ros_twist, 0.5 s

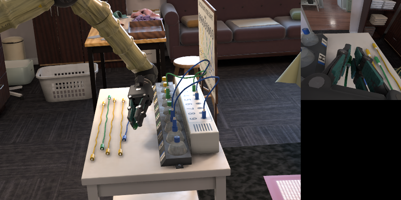R 750 -314 890, -47 -76 -45, -79 59 -16, 12. Base. Camera 303 -1841 1515, 30 90 -33, 94 -33 -6

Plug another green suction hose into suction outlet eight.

twist: {linear: {x: 0.004, y: 0.032, z: 0.107}, angular: {x: 0.10, y: -0.53, z: -0.45}}
gripper: {position: 0.000}
cmd_vel: {linear: {x: 0.000, y: 0.000}, angular: {z: 0.000}}
